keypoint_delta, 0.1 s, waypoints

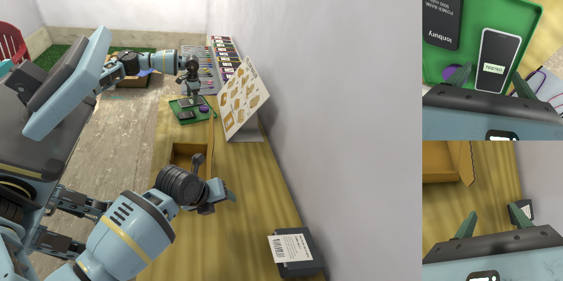R 66 551 337, 51 80 31, 84 -55 4, 72. L -58 693 1085, 1 100 -1, -41 1 91, 89. Base. Camera 1582, 5 68 73, 100 -7 0

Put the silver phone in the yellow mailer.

R501499499498500500499502501 L499511498502499496499499505 B500500500
